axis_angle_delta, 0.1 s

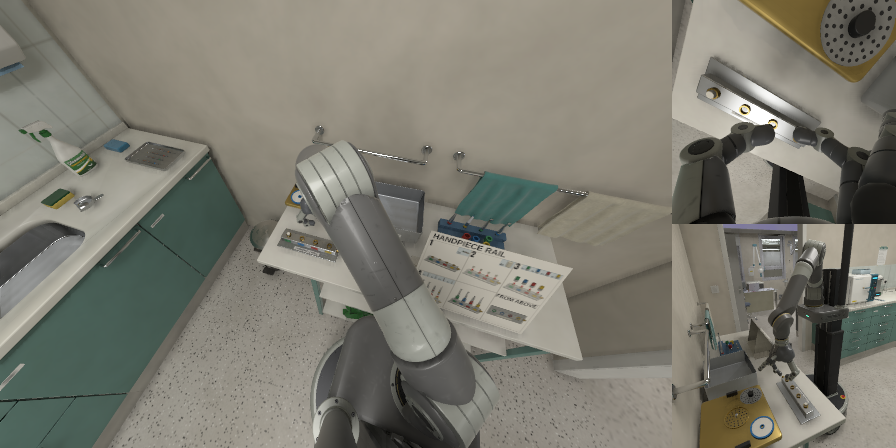R 496 429 129, 1 0 -100, 50 -86 0, 21, tips 0 -24 158, 30 124 158, 0 21 160, -30 124 158. Base. Camera 8 180 904, 54 19 -82, 33 -95 0

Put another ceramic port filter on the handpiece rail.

position: 2.0 -5.3 0.9; rotation: -0.03 0.09 -1.00 3.9; gripper: 2.1; thumb: 0.0 0.0 -0.1; index: 0.0 0.0 0.0; middle: 0.0 0.0 0.0; ring: 0.0 0.0 0.0
base: 0.0 0.0 0.0
